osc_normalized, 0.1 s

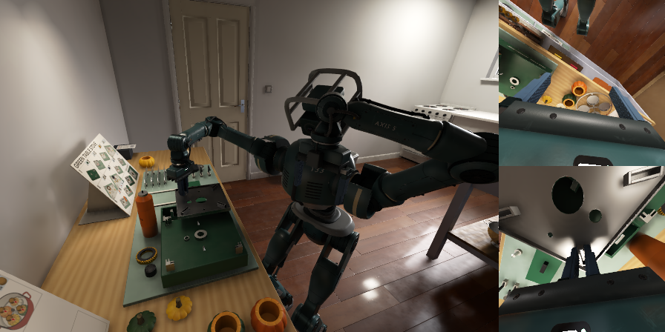R 441 -335 137, -1 -1 -100, 92 38 -1, 12. L 309 171 327, 0 0 -100, 0 100 0, 110. Base. Camera 777 419 618, -62 -67 -42, -74 67 2

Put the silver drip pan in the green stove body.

[0.071, 0.126, 0.001, 0.000, 0.000, 0.000, 1.00, 0.000, 0.000, 0.000, 0.000, 0.000, 0.000, -1.00, 0.000, 0.000, 0.000]
